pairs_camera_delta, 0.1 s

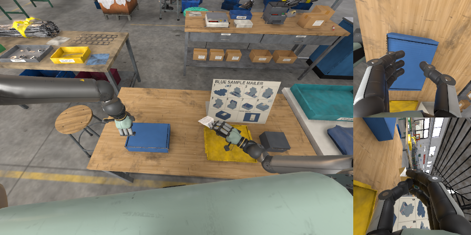R 214 48 724, -76 -51 40, -1 -61 -79, 0, tips 0 -6 144, 23 -3 144, 0 6 147, -23 -2 144. L -261 62 723, -2 48 88, -5 -88 47, 33, tips 0 26 145, 23 -24 147, 0 -25 147, -23 -24 147. Base. Head -6 56. Camera 1585, 0 -56 -83

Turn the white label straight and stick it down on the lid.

R: position x=-52 y=+0 z=-5 rotation rx=-3.9 ry=+5.8 rz=+6.1 thumb thumb_x=+0 thumb_y=+7 thumb_z=-3 index index_x=+0 index_y=+0 index_z=+0 middle middle_x=+0 middle_y=-15 middle_z=-7 ring ring_x=+0 ring_y=+0 ring_z=+0 | L: position x=+0 y=-31 z=+38 rotation rx=+0.1 ry=+1.8 rz=+2.7 grip=-1 thumb thumb_x=+0 thumb_y=+0 thumb_z=+0 index index_x=+0 index_y=+0 index_z=+0 middle middle_x=+0 middle_y=+0 middle_z=+0 ring ring_x=+0 ring_y=+0 ring_z=+0 | base forward=+0 left=+0 turn_left=+0.0 | head pan=+0.1 tilt=+0.0
